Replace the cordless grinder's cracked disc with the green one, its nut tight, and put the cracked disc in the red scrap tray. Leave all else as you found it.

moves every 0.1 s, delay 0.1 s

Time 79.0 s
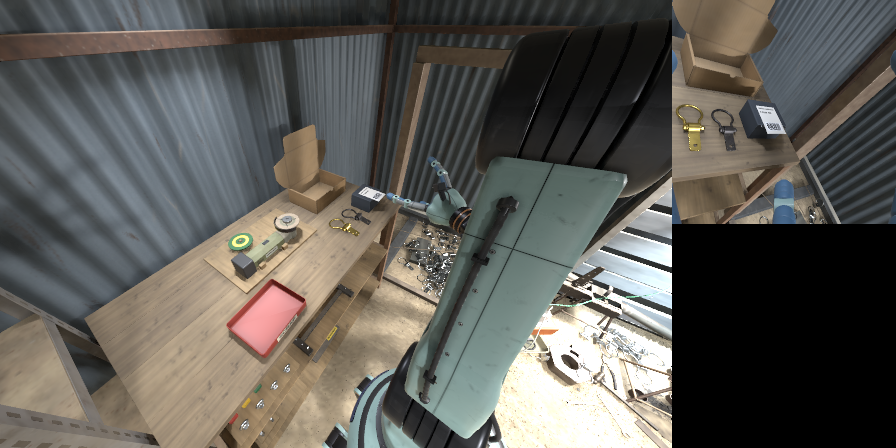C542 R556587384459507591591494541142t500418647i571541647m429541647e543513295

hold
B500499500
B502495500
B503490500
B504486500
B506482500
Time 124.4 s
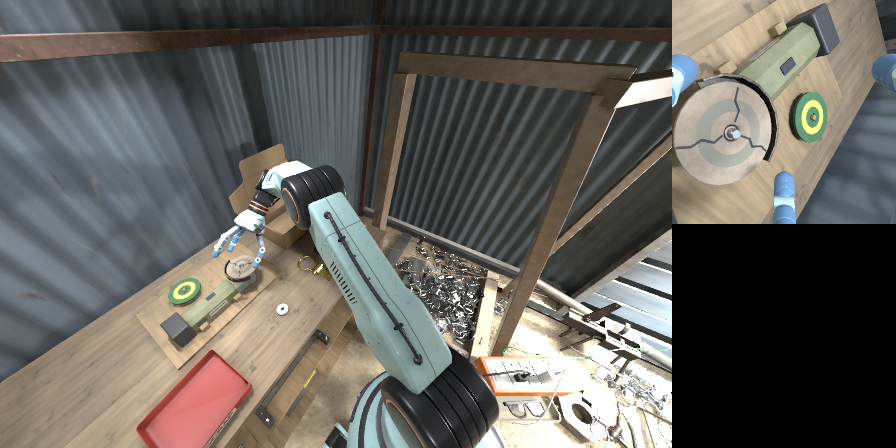C542 R420637366456562435411460522124t500430647i561535647m440535647e490564340

R499504501
R500501500
hold
R500502500
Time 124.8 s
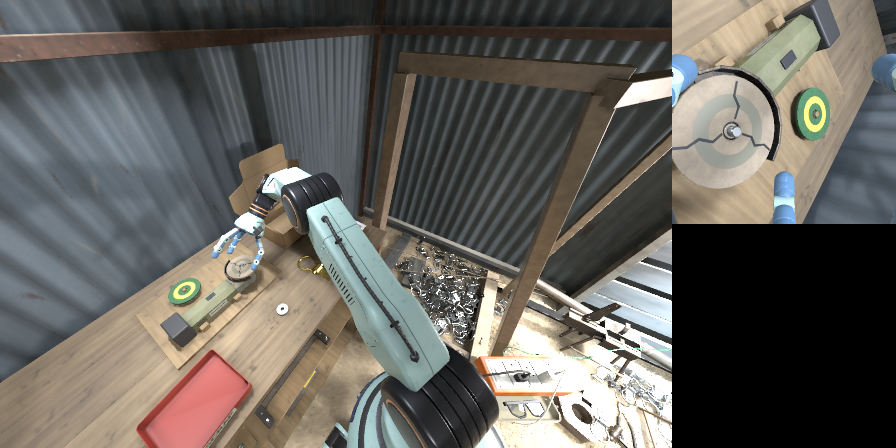C542 R419639367455561434411460524124t500430647i561535647m440535647e489567341

R499510501
R499519502
R500521501
R500516500
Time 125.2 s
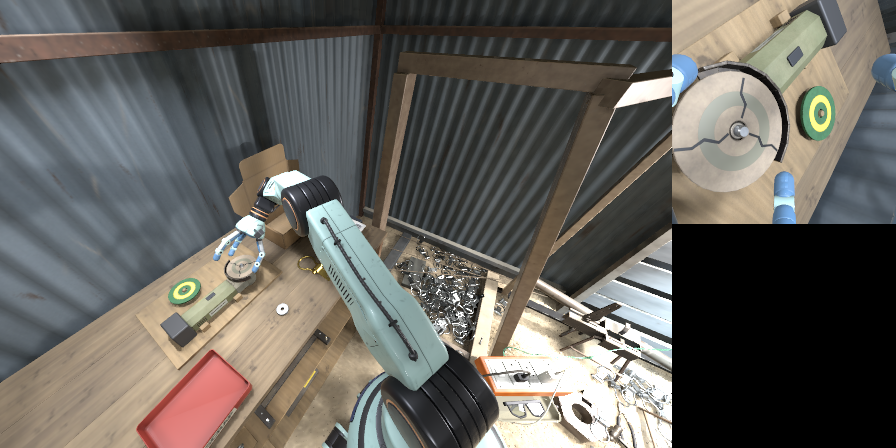C542 R418644367455561434411460524124t500430647i561535647m440535647e488570342

R500509500
hold
hold
hold
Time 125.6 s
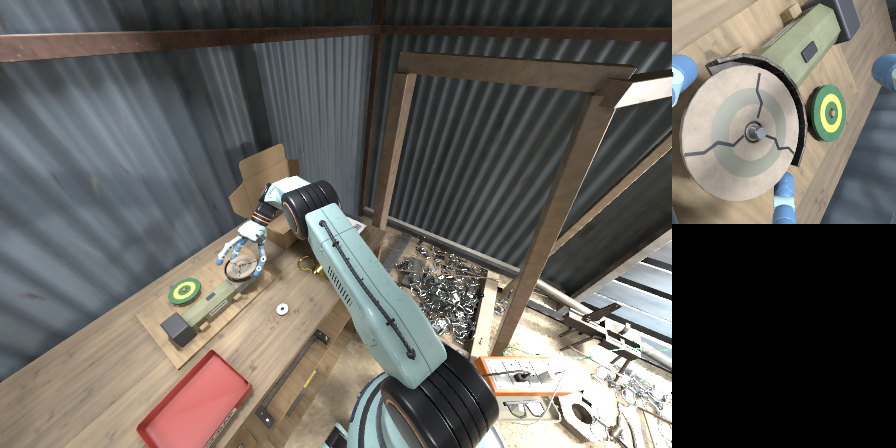C542 R418648367455561434411460524124t500430647i561535647m440535647e488573343

Rt500512502m509495502
hold
Rt500510501m509495501
Rt500509501m508494501
hold
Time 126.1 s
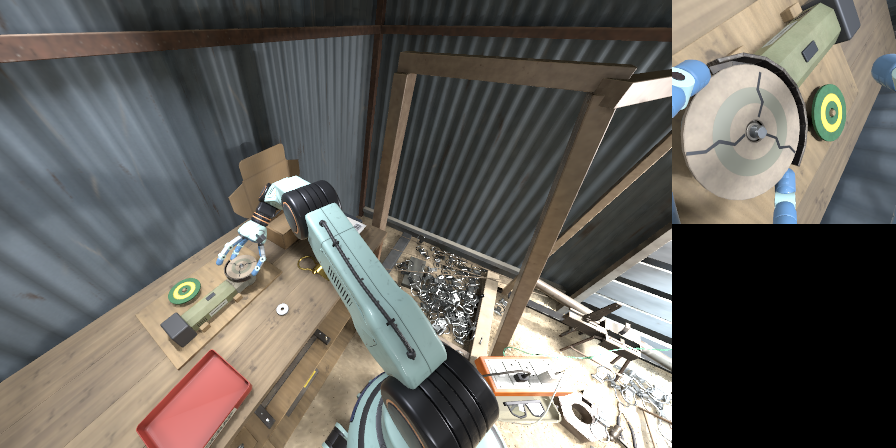C542 R418648367455561434411460524116t500438648i561535647m444534648e488573343

hold
Rm507493501
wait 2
R499493500
R499484499
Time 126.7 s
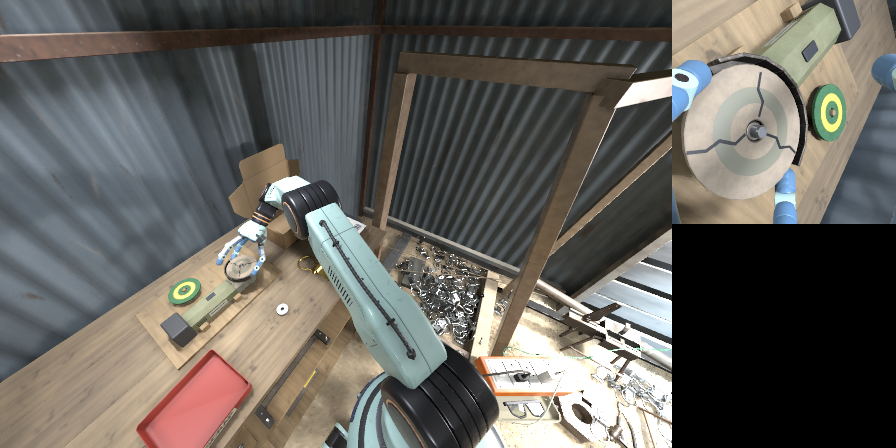C542 R418648367455561434411460524115t500439649i561535647m444533648e488573343

R500475497500501500500
R500470494499502500500
R498475481499503500500
R496484467500504500500
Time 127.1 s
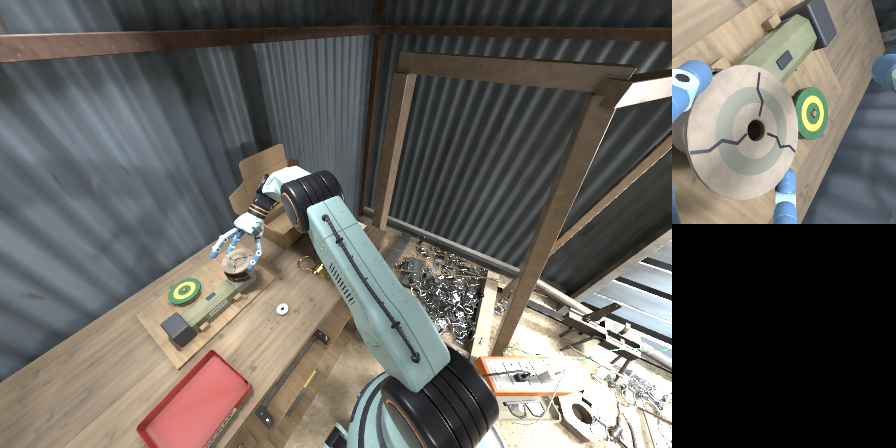C542 R418637365454560435412460526115t500439649i561535647m444534648e489566341

R495491457500505500500
R495494453500506500500
R494495450500508500500
R494495448500509500500
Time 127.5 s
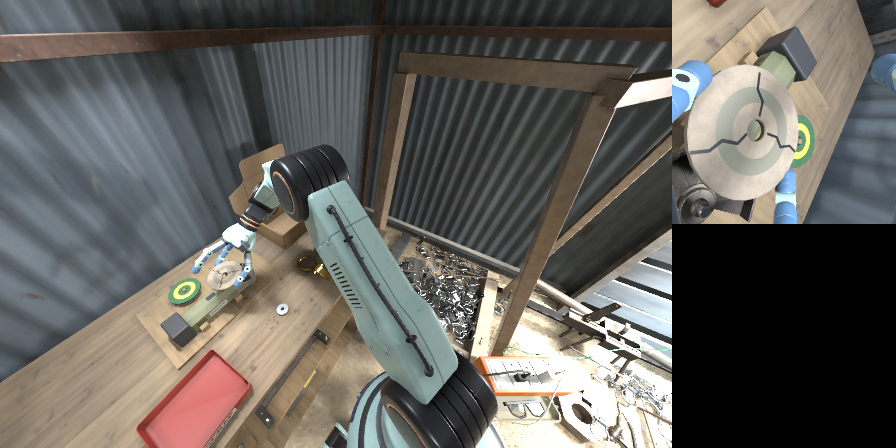C542 R416634346448560440415460534115t500439649i561535647m445534648e490549329

R494497448500509500500
R494499448500509500500
R494500447500509500500
R494501447500510499500
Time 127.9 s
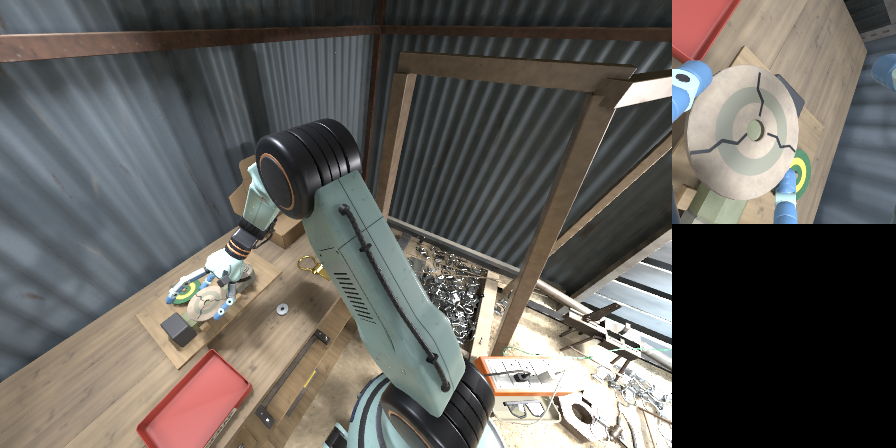C542 R413633323439560448421460546115t500439649i561535647m445534648e492535315

R494503448500510499500
R494505448500510500500
R494507449500509500500
R494508449500508500500
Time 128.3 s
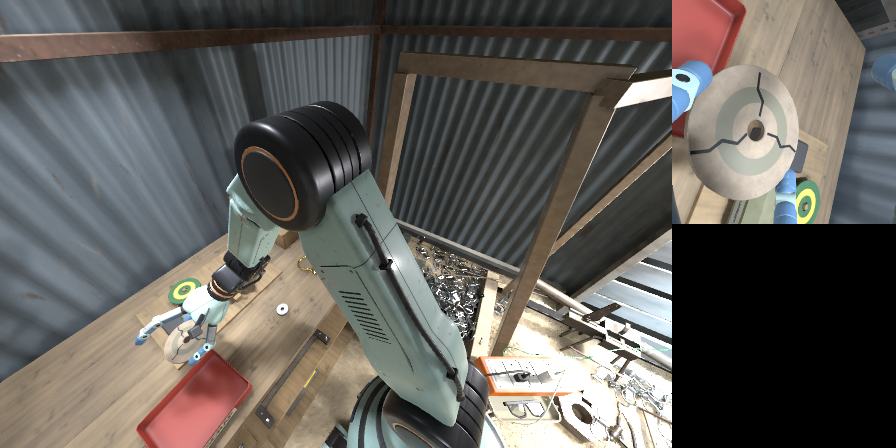C542 R410635300432560458429460558115t500439649i561535647m445534648e493527302

R495512451500508500500
R496518455500507500500
R497527467500506500500
R497531480500505500500
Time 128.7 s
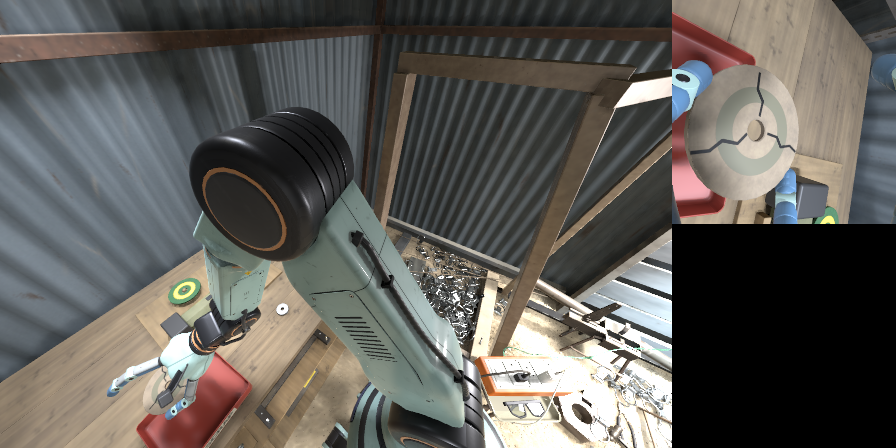C542 R407642280428560466436460565115t500439649i561535647m445534648e489525293

R498528490
R500523496499501501500
R501513499
R500503501500501500500
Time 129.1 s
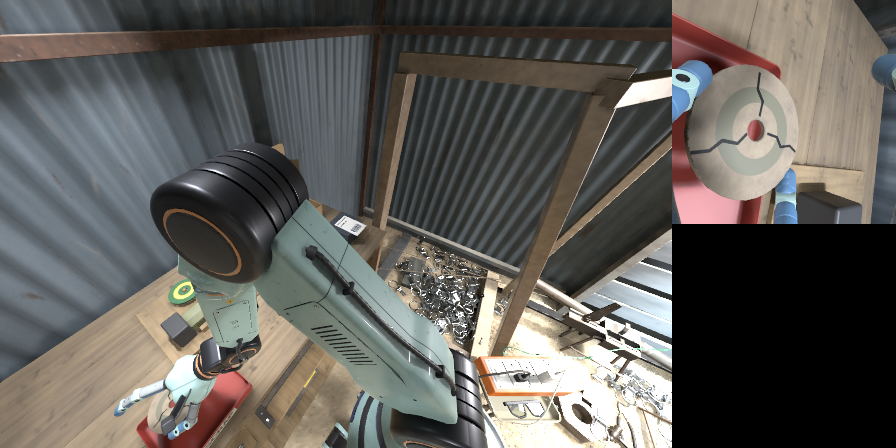C542 R407654276426560468438460568115t500439649i561535647m445534648e479533292

hold
hold
R504509499
R508518499
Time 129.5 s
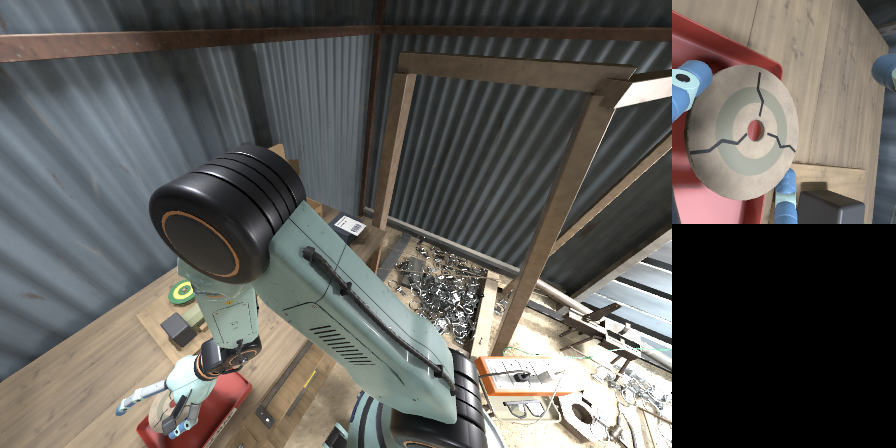C542 R407654276426560469439460568115t500439649i561535647m445534648e478534292

R506525499
R502527500
R500524500
R501516500
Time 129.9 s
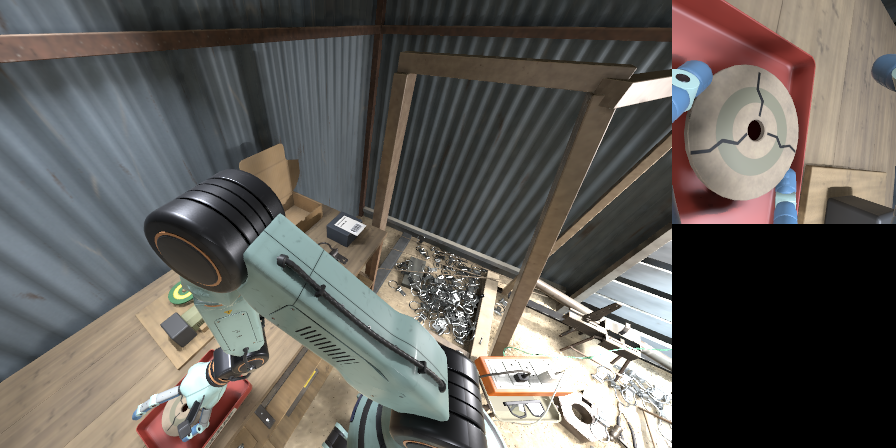C542 R409665276426560469439460568115t500439649i561535647m445534648e471541295

R501508500
hold
hold
R500499500501499500500t500506500m505494501
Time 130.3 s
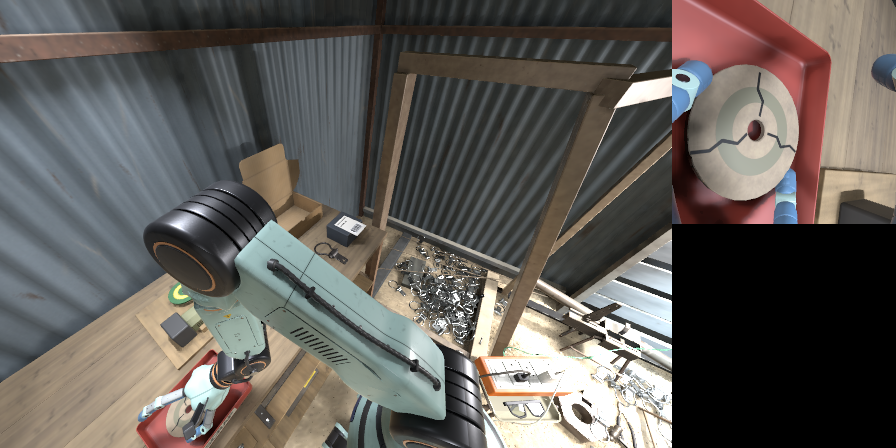C542 R409668275426560469439460568115t500439649i561535647m445534648e468545296

Rt500502500m502498500
Rt500499500i501501500m499501500
R500497500t500497500i503502500m497501500
R500488500499501500500t500497500i501501500m498501500
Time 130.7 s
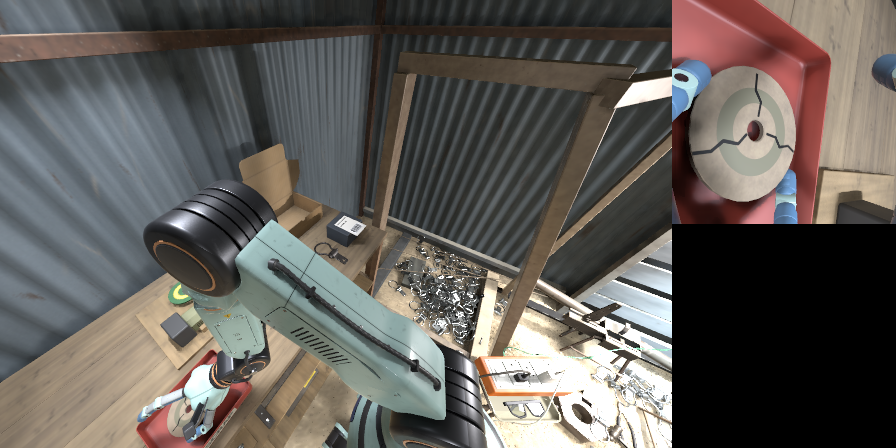C542 R409668275427560469438460567117t500438649i561536647m443535648e468545296

R500479500t500494500
R500468500t500494499m498500500
R499459500500501500500t500495498m497500499
R498454503500503500500t500497498
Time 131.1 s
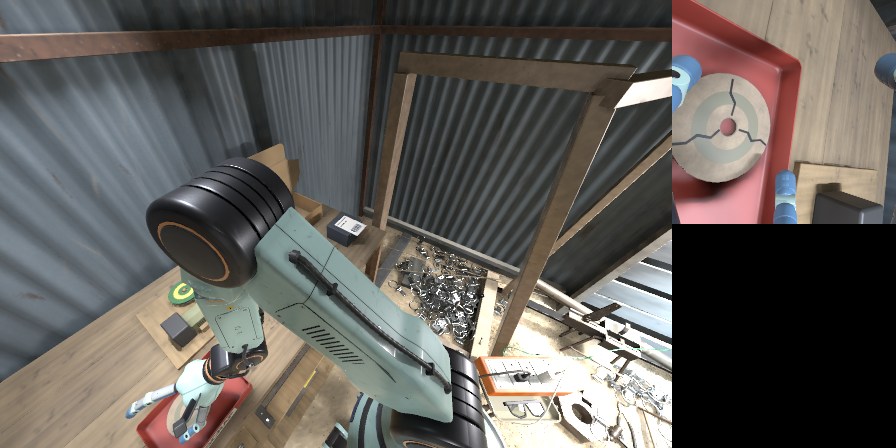C542 R409657276426560469439460569124t500431648i562536647m441535648e474537294

R496452507500504500500t500498499
R491457517500505500500m499501500
R485466528500506500500t500499500
R479478538500507500500m499500500
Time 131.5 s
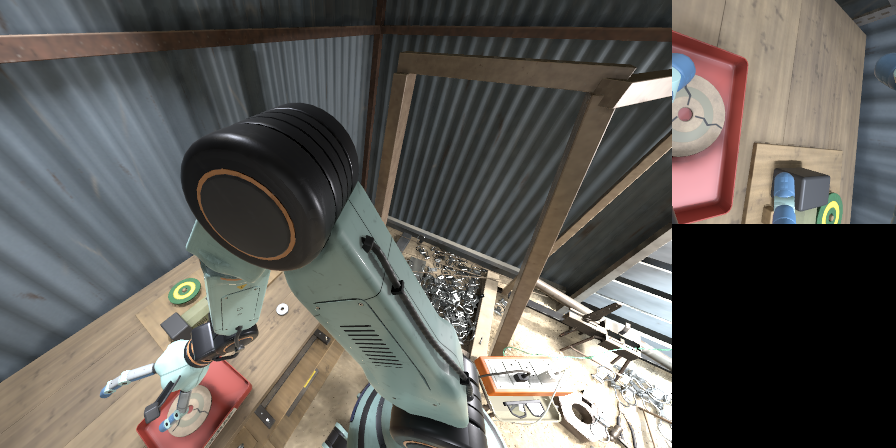C542 R406637281424560475444460573127t500429647i562536647m439536647e490524289

R477489544500508500500
R476496545500509500500
R476498546500509500500
R477499544500509500500
